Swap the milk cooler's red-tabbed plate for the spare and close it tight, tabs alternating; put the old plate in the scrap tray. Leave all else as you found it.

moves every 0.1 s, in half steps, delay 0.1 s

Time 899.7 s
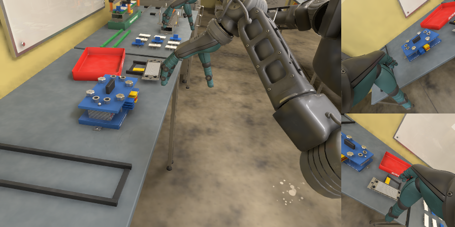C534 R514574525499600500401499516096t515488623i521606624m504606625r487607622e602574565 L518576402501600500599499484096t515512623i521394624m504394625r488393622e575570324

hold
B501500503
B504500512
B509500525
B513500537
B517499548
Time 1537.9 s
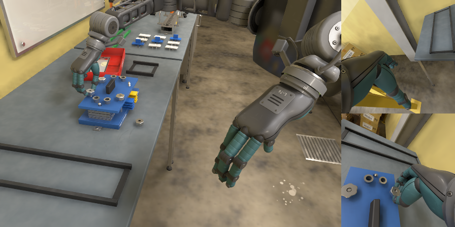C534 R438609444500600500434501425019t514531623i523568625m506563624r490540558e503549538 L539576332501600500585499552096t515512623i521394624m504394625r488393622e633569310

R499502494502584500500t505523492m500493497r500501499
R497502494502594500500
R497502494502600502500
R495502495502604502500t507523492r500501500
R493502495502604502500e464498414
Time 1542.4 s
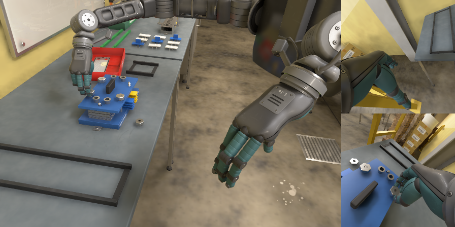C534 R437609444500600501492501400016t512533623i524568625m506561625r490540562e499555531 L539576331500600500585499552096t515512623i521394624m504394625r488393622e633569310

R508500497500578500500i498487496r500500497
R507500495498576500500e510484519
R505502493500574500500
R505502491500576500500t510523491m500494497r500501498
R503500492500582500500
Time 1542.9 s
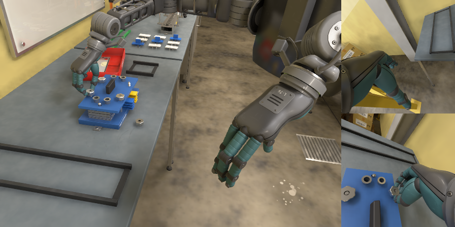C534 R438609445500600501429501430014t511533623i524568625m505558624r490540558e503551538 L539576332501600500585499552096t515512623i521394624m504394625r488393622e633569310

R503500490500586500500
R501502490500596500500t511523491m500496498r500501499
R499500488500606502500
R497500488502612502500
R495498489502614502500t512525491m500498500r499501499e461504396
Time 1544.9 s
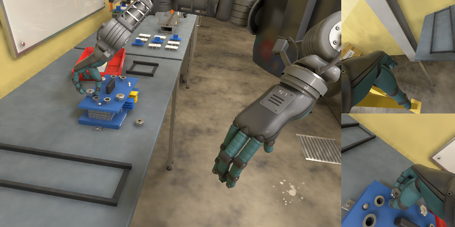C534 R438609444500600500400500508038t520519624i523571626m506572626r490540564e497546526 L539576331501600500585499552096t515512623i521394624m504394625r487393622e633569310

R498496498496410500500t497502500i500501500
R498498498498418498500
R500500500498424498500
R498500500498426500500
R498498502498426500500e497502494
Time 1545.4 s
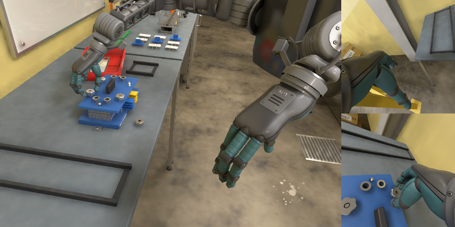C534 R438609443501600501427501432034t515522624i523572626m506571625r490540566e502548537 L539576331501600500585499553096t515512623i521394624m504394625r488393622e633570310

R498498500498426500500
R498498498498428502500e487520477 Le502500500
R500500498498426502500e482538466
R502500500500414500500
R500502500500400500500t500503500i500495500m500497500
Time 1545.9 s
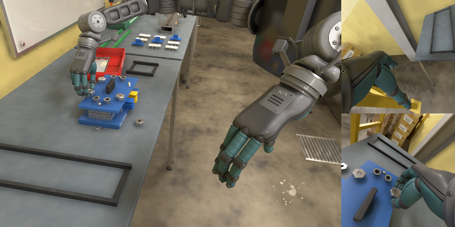C534 R438609444500600500485500401034t515522624i523572626m506571625r490540566e500552533 L539576331501600500585499553096t515512623i521394624m504394625r488393622e633569310

R498500498500390500500t500504500i500494500m500495500
R498498498500390500500t500504500i500498500
R500498500500424500500t500504500i500499499m500495500
R500500502500468500500t500504500m500495500
Rm500501500
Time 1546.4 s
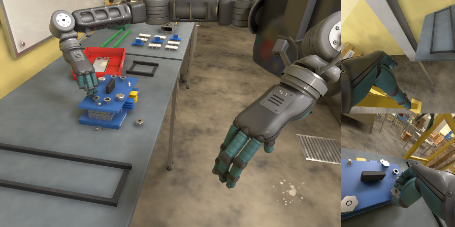C534 R438609443501600499566499425026t515527624i524570626m506566625r490540566e492557509 L539576331501600500585500553096t515512623i521394624m504394625r488393622e634569310

R500500504t500504500
R500500502502504502500i500498500m500496499
R500502502502538502500t501511497i499493499m500490497r500500498
R500502502502580500500t502516495i499490498m500488496r500500497e526494596
R503502506500602500500t502518494
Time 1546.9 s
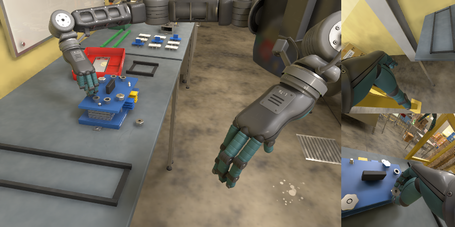C534 R438609443500600500561500421022t515530625i524569625m506565625r490540566e492557511 L539576331501600500585500553096t515512623i521394624m504394625r488393622e634569310

R504502503500606500500t503519493i499490497m500491496r500500497
R504502502498600498500t504521492i498488497m500489496r500500497
R504502500498588498500t504522492
R504502500498580500500t505522492r500500497e521480540
R504502498500578500500
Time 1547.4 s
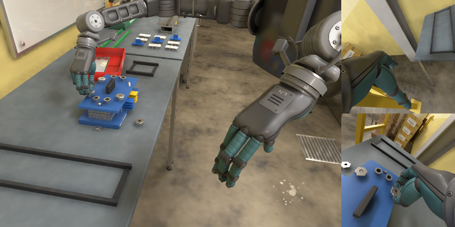C534 R438609444500600500477501403019t514531624i524568625m506563625r490540561e501554534 L539576331500600500585499552096t515512623i521394624m504394625r488393622e633570310

R505504495500576500500
R503504496500576500500r500501497
R503504496500580500500
R503504494500584500500t505524491m499491496
R501504494502588500500t506524491r500501499
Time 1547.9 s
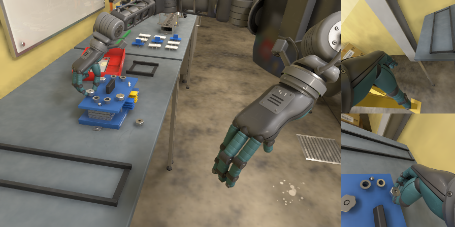C534 R438609444500600500419500441019t514530624i524567625m506562625r490541557e503551538 L539576332501600500585499552096t515512623i521394624m504394625r488393622e633569310

R499504494502598500500
R497504494502610500500
R495502495502614502500e461504408
R495502495502614502500i499491497m500494497r499501500
R494502497502616502500
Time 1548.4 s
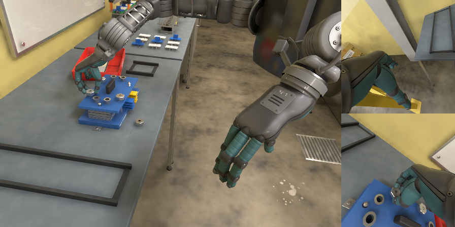C534 R439609444501600500404501529019t513529624i524566625m505561624r490542556e495552522 L539576332501600500585499553096t515512623i521394624m504394625r488393622e633569310

R492500497502616502500e477510394
R492502499502614502500t510526491i498493498m501494498e484492397
R492500499502604502500t508518495i499495499m501495499e491476408
R490498501502566502500t503505499i500498500m500498500e495474440
R490498503502518504500t501498500i500501500m499500499e498478482
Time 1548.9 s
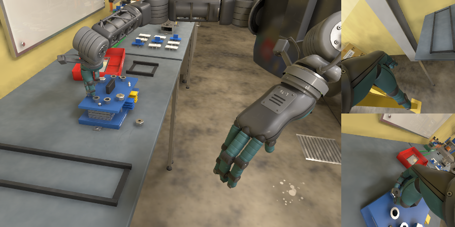C534 R440610443501600499473501596020t511529624i524566624m506562625r489543556e490552497 L539576331501600500585499553096t515512623i521394624m504394625r488393622e634569310

R490500503500460502500t501496500i500503500m499502499e501474528 Le498500500
R492500503498416500500t502495500i500506500m500506499e503472562
R496502502498396500500t504496500i500504500m501507500r500498504e510478587
R502502502500394500500t505497500m501506501r501497506
R502502502500392500500t505499500r501497507
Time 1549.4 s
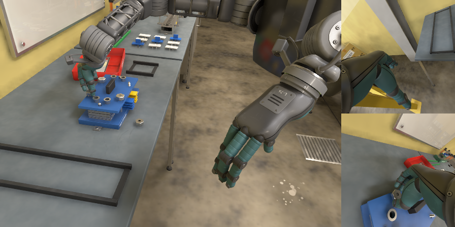C534 R438609443500600500438500578032t511522624i524570625m505568624r489543557e491545506 L539576331501600500585499552096t515512623i521394624m504394625r488393622e634569310

R500498500498392500500t503501501i500501501m501501501r501499506
R500500500498394500500t501501501r500500504
R502500500498394498500t499501500
R502500500496398498500t499501500
R500498498496406500500r500500501
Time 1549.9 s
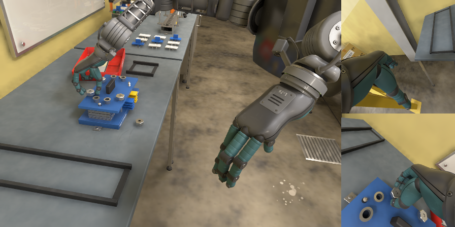C534 R438610444500600501400501493035t516522625i524572626m506571625r490540565e498546529 L539576331501600500585499552096t515512623i521394624m504394625r488393622e633569310

R498498498496414500500e520500534
R498498500496422500500
R498498500498426500500
R498500500498428500500
R498498498498428500500
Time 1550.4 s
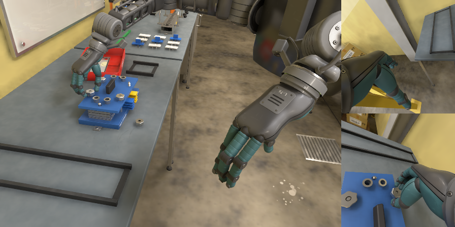C534 R438610444500600500434501425034t515522625i524571626m506571625r490540566e502547537 L539576331501600500585499552096t515512623i521394624m504394625r488393622e634569310

R498500500500428502500
R500498500500420502500e482532466
R500498498500412500500
R500500500498404500500
R498498498498398500500t500502500i500498500m500499500
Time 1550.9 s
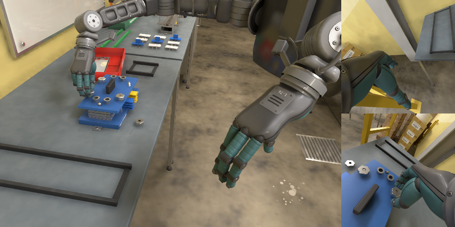C534 R438610444500600501499501400034t515522625i524571626m506571625r490540566e498553530 L539576331501600500585499552096t515512623i521394624m504394625r488393622e633569310

R500500498500394500500t500506500i500494500m500495500
R500500498500394502500
R500500500500420502500t500505500i500499500m500495500
R500500502502462500500t500505500m500499500
Rt500505499i499495499m500498499
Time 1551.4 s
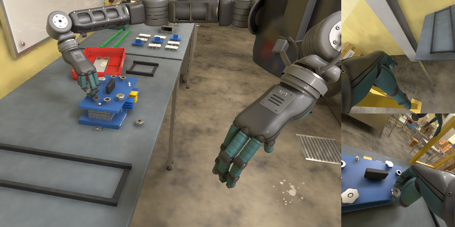C534 R438610443500600499577499436025t515527625i524568626m506567625r490540566e491557504 L539576331501600500585500553096t515512623i521394624m504394625r488393622e633569310

Rt501513496i499490498m500494498r500500497
Rt502518494i499487497m499489496
R498502502502528502500t503522492i498486496m499488495r500500497
R500502502502570502500t504524491i498486496m499488495r500500497e512498587
R502502504500598500500t503520493i498488496m500491496r500500497
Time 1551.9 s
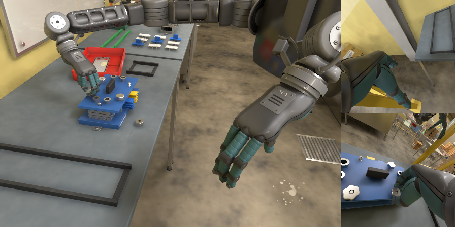C534 R438610443500600500575500434021t514530624i525567626m506565625r490540563e491557505 L539576331501600500585500553096t515512623i521394624m504394625r487393622e633569310

R502502504500606500500t504522492i498486496m500490496r500500497
R502502502500602500500t504523492r500500497
R502502502498596500500e534484579
R502502500498590500500i497486496r500501497
R502502500500582500500
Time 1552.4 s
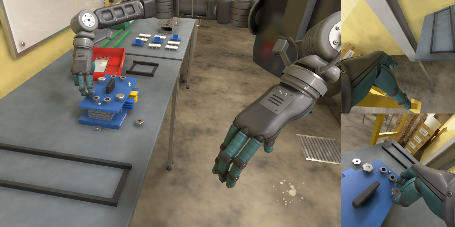C534 R438610444500600501495501400020t514530624i525567625m505564624r490540559e499555531 L539576331501600500585499552096t515512623i521394624m504394625r488393622e634569310

R502502500500576500500
R502502498500574500500r500501499
R502504498500574498500
R502504498500574498500
R500504498502580500500t505524491i497486496r500501499
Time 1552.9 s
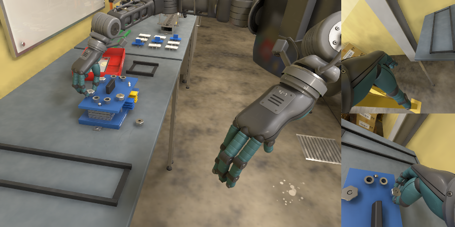C534 R439609444500600500431500427020t514530624i525566625m505564624r490542556e503552538 L539576331501600500585499552096t515512623i521394624m504394625r488393622e634569310

R500504498502590500500
R500504498502596500500e472500451
R498504498502602500500
R498504498502606500500t506524491m501493497
R496502500502608500500e465502411
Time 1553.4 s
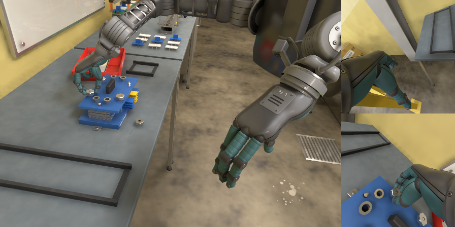C534 R439609444500600499400500501020t513529624i524565625m505563624r490543555e498552529 L539576331501600500585499553096t515512623i521394624m504394625r488393622e633569310

R496502500504608500500
R496502498504608500500
R494502501502608500500e480512400
R494502501502608498500e486490403
R494500501502594498500t506516496i499494498m500496499e492472416
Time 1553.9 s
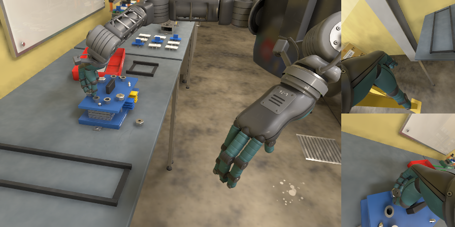C534 R439610443499600499444500583021t512528624i524564625m506563624r490543555e491554506 L539576331501600500585499553096t515512623i521394624m504394625r488393622e633569310

R494500503502554500500t502503500i500499500m500499500
R494500503502504500500t501498500i500502500m500501500e499478494
R497500504500448500500t502496500i500504500m500503500e502470536 Le502496500
R496500502500410498500t503495500i500507500m500506500r500499502
R500502504500396498500t504497500m500506500r500499505
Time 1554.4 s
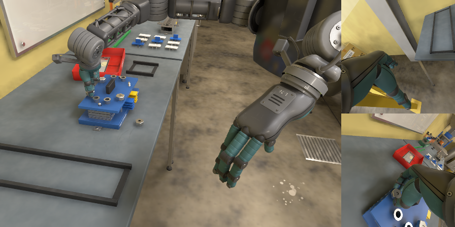C534 R438610443499600500468500595026t510524624i524566625m506565624r490543555e490547498 L539576331501600500585499553096t515512623i521394624m504394625r488393622e634569310

R504502502500394498500t504499500m500504501r500499505
R504502500500394498500t503500500r500499505
R502500500498394498500t501501500r500499505
R500500500498394498500r500499505e533500587
R500500500498396500500
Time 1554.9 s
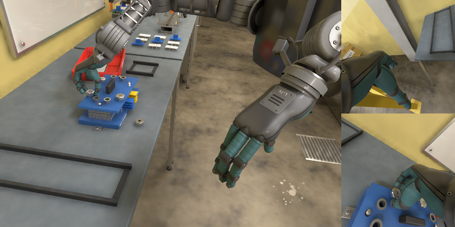C534 R438610443500600500404500527035t516521624i524571625m506571625r490541562e495546522 L539576331501600500585499552096t515512623i521394624m504394625r488393622e634569310

R500498500496400500500
R500498500496406498500
R498498500498414500500
R496498500498424500500e512498517
R498500500498428500500
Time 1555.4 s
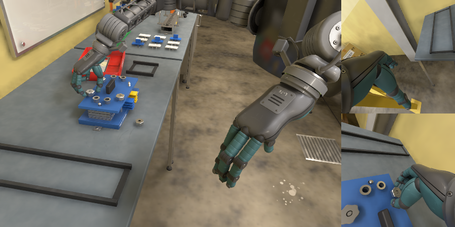C534 R439610444500600501418500442034t515522624i524571625m506571625r490540566e502548537 L539576331501600500585499552096t515512623i521394624m504394625r488393622e634569310

R498498500498428500500
R498500500498430500500
R498498498498428500500
R500498498500420500500e480536464 Le500498500
R500500498500412500500
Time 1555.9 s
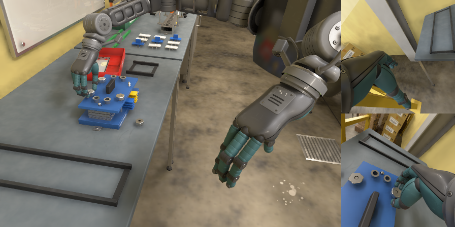C534 R438610444500600500471500404034t515522624i524571625m506571625r490540566e501549535 L539576331501600500585499553096t515512623i521394624m504394625r488393622e633569310

R500502500500406500500
R498498500500398502500t500503500i499497500m500496500
R500500500500394502500t500505500i499496500m500495500
R500500498500396500500i500496500m500495500
R500500500500428500500t500504500i500501500m501500500
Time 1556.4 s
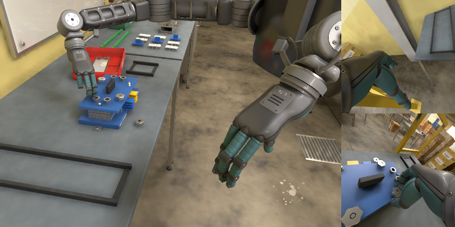C534 R438610444500600500555500416030t515524624i524570625m506568625r490540566e493556515 L539576331501600500585499553096t515512623i521394624m504394625r488393622e634569310

R500498500t500504500
Rt500502500i500498500m500498500
R500500504502500500500t500510498i499493499m500493498r500500498
R500500500t501510497i499492498m499491497r500500497
Rt501510497i499494499
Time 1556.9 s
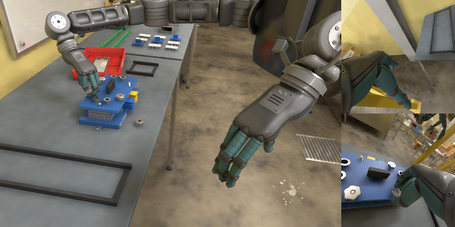C534 R439610443500600499578499438025t515528624i524568625m506567626r490540565e491557503 L539576331501600500585499552096t515512623i521394624m504394625r488393622e634569310

Rt501513496i499494498r500500497
Rt502516495i499493498m500491497r500500497
R498500500500516500500i499492498
R498502500502556500500t502516495r500500497e512498567
R498502502502590502500t501517494i499491498m500490496
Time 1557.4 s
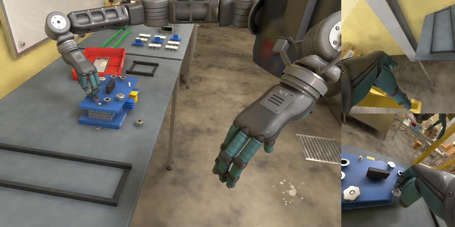C534 R439610443501600500576499435023t515529624i523567625m506566625r490540560e491557505 L539576331501600500585499553096t515512623i521394624m504394625r488393622e634569310

R500502502500604500500t501520493i499489497m500489495r500501497
R500502502498604500500t501521493i499488497m500488495e537486604
R500502502500598500500
R500502502500590500500i498489497r500501499
R500502500500584500500
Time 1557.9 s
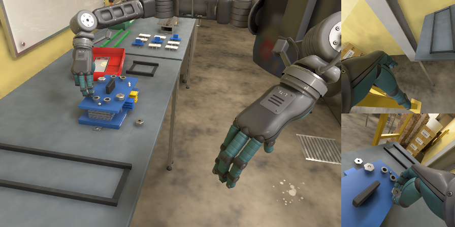C534 R439610444500600501499501400022t516529624i524567625m507566625r490541557e499554530 L539576331501600500585499553096t515512623i521394624m504394625r488393622e634569310

R500502500500578500500
R500504500500576500500
R500504500500576500500
R500504500500576500500
R500504500502578500500
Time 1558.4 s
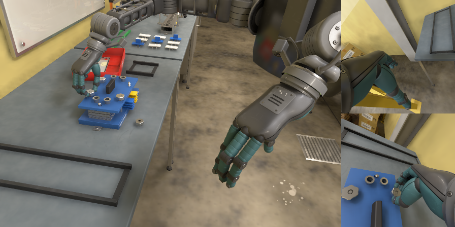C534 R439610444500600500433500426022t516529624i524566625m507565625r490542556e503552538 L539576331501600500585499552096t515512623i521394624m504394625r488393622e634569310

R500504500502586500500
R498504500502596500500t502523492r500501499
R498504500502602500500
R498504500504606500500e462500418
R496504500504608500500
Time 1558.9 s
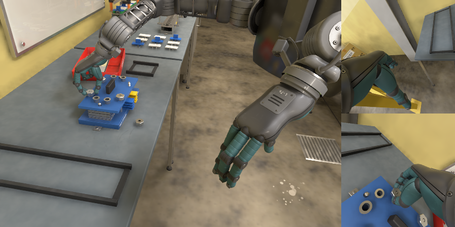C534 R439609443500600499400500497022t515528624i524566625m507565625r490543556e498553530 L539576331501600500585499553096t515512623i521394624m504394625r488393622e634569310

R496502502504608500500i499491498m499490497
R496502502504608500500e474508402
R496502502504608498500
R496502502502608498500e487498405
R498502504502598500500t504517495i499495498m500494497e490476413
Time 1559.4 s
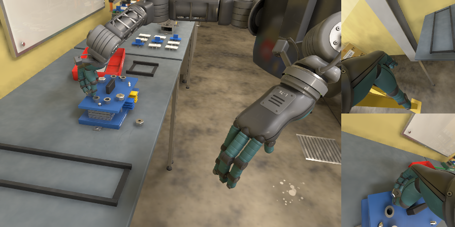C534 R439610443500600499441500581022t513527624i524564625m506564625r490543555e491554506 L539576331501600500585499553096t515512623i521394624m504394625r488393622e633569310

R498502504504560500500t502505499i500499499m500498499e495470444
R498500504502514498500t501499500i500502500m500501500
R498502504500460498500t501497500i500504500m500503500e501476524
R498502504500420498500t501496500i500505501m500505500 Le500502500
R500502502500402498500e509478579
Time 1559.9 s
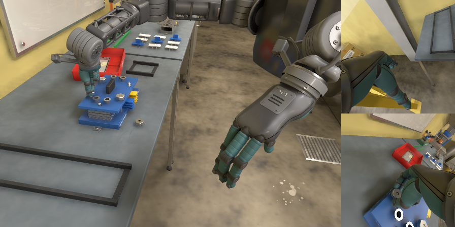C534 R438610443499600500471500596027t513524624i524566625m506566625r490543555e490548497 L539576331501600500585499552096t515512623i521394624m504394625r488393622e634569310

R504504502500396498500
R504500500500396498500
R502500500500398500500m500501500r500499502
R500498500498398500500t501501500i500501500r500499505
R502500500498398498500r500497507
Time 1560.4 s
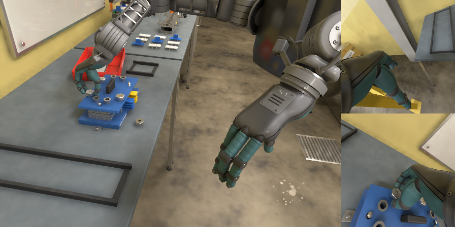C534 R438610443500600500406500534034t513521624i524569625m506570625r490543556e494546519 L539576331500600500585499552096t515512623i521394624m504394625r488393622e634569310

R502500500498400498500i500501500r500498507e532504569
R500498500496404500500t501501500i500501500r500499505
R498498500496414500500r500500503
R498500500498422500500r500500502
R498498498498426498500
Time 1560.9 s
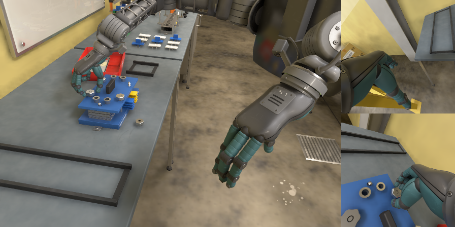C534 R439610444500600500414500449034t514522624i524571625m506571625r490540565e502547536 L539576331501600500585499553096t515512623i521394624m504394625r488393622e634569310

R496498500498428500500
R496498500498430500500e495502491 Le498500500
R498500500500428500500
R500498500500424500500e485530472 Le498500500
R500500498500418500500t500503500i500496500m500497500
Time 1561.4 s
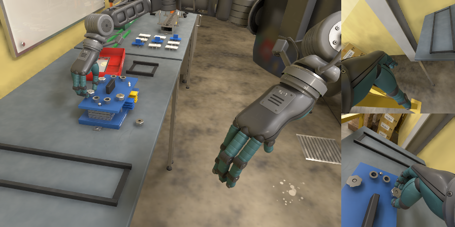C534 R438610444500600500464500407033t515522624i524571625m506571625r490540566e501548535 L539576331501600500585499553096t515512623i521394624m504394625r488393622e634569310

R500502500500410500500t500504500i500495500m500496500
R500498498498406502500i500495500m500496500
R500500500498432500500t500504500i499500500m500496500
R500500500500470500500m500501500
Rt500504500
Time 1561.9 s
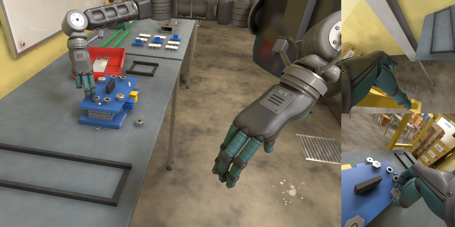C534 R438610443500600499536499407026t515526624i524568626m506567625r490540566e495555521 L539576331501600500585500553096t515512623i521394624m504394625r488393622e634569310

Rt501505499i500495499m500497499
Rt502513496i499489497m500491497r500500497
Rt503522493i499484496m499487496
R500500502500516500500t503525491i498485496m499488496r500500497
R500502502500554500500t503526491i498485496m499488496r500500497
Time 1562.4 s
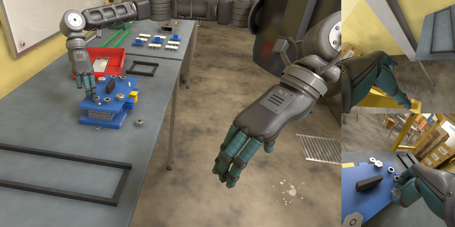C534 R438610443500600500539500408022t515529624i524567625m506565624r490540564e494555520 L539576331501600500585499552096t515512623i521394624m504394625r488393622e634569310

R500502502500586500500t503527490r500500497
R500502502500592500500i498485495
R500502502500586500500t503526490r500500497
R500502500500580500500
R500502500500576500500
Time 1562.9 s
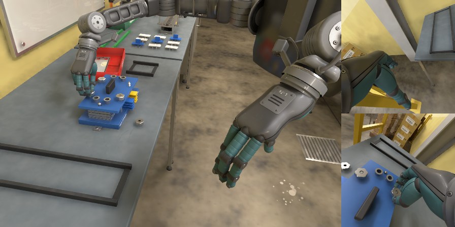C534 R438610444500600500474500403021t514529624i524566625m505564625r490540560e501553535 L539576331501600500585499552096t515512623i521394624m504394625r488393622e634569310

R500504500500576500500r500501498
R500504500502576500500
R500504500502576498500
R500504500502582498500r500501499
R500504500502592500500
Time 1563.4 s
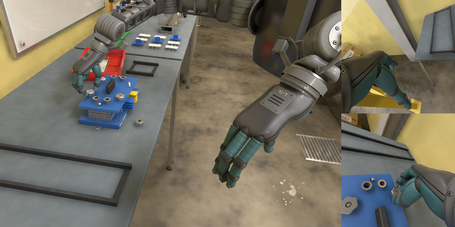C534 R439610444500600500418500442021t514529624i524566625m505564625r490541557e502551537 L539576331501600500585499553096t515512623i521394624m504394625r488393622e634569310

R498504500502600500500
R498504500504604500500e463500424
R498504500504606500500
R496504500504606500500
R496502502504606500500e472510405
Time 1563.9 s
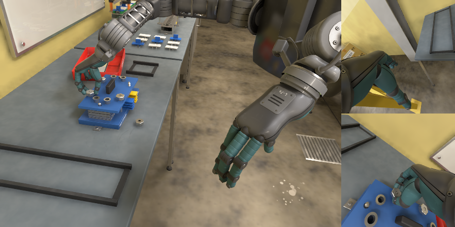C534 R439610443500600499404500527021t513528624i524565625m505563624r490542556e495552523 L539576331501600500585499553096t515512623i521394624m504394625r488393622e633569310

R496502502504606500500t507528490i498488497r500501500
R498502502502590500500
R498502502502552500500
hold
hold
